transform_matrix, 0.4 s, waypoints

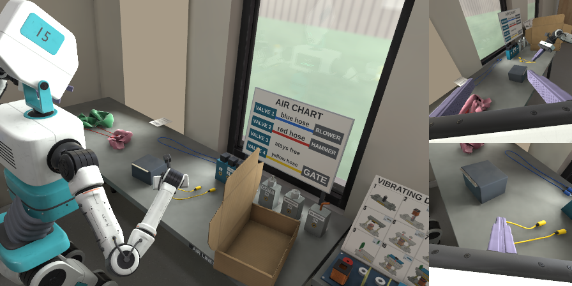R 413 -254 869, 49 59 -65, 77 -64 1, 0. L 313 307 1133, 59 -74 -31, -79 -61 -4, 128. Base. Camera -375 -1051 1669, 71 52 -47, 62 -78 8
right matrix: 0.409 0.771 0.489 0.413 0.501 -0.637 0.586 -0.254 0.763 0.006 -0.647 0.869; gripper: 0.000
left matrix: 0.158 -0.791 0.592 0.313 -0.270 -0.611 -0.744 0.307 0.950 -0.042 -0.310 1.133; gripper: 0.128
base: 0.000 0.000 0.000

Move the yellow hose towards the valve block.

right matrix: 0.413 0.782 0.467 0.380 0.525 -0.623 0.580 -0.227 0.744 0.006 -0.668 0.827
left matrix: 0.158 -0.790 0.592 0.313 -0.270 -0.611 -0.744 0.307 0.950 -0.042 -0.310 1.133
